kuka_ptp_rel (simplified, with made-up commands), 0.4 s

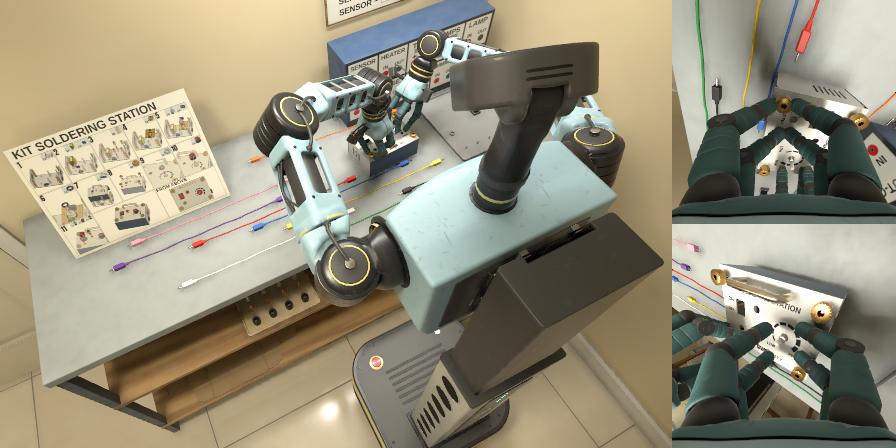R joints 73 39 -76 73 106 -81 103, 530 -141 93, -14 48 -87, 25 -83 -50, 22, tips 19 -19 131, 19 19 131, -19 19 131, -19 -19 131. L joints 106 1 -120 77 -65 61 85, 481 -48 88, 3 -8 -100, 95 32 0, 12, tips 19 14 130, 19 -14 130, -19 -5 131, -19 7 131. Torso joints 668. Base. Camera -211 353 963, 51 -20 -84, -43 -90 -5

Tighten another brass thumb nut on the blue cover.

R: GRIP(44.1)
L: PTP_REL {A1 -4.28, A2 1.76, A3 5.53, A4 -0.72, A5 -2.59, A6 6.95, A7 -48.80}
L: GRIP(0.0)
